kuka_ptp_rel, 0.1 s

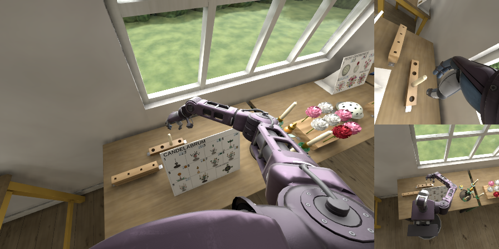R joints 55 29 -77 76 81 -46 -32, 523 -26 236, -1 0 -100, 36 93 0, 36, tips 12 15 105, 20 64 106, 5 63 105, -8 34 56, -18 33 50. Torso joints 923. Base. Camera 123 -16 833, 56 -11 -82, -19 -98 0

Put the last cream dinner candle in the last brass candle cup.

PTP_REL {A1 -0.53, A2 -2.43, A3 0.07, A4 -3.50, A5 0.60, A6 0.48, A7 -2.07}
GRIP(36.5)
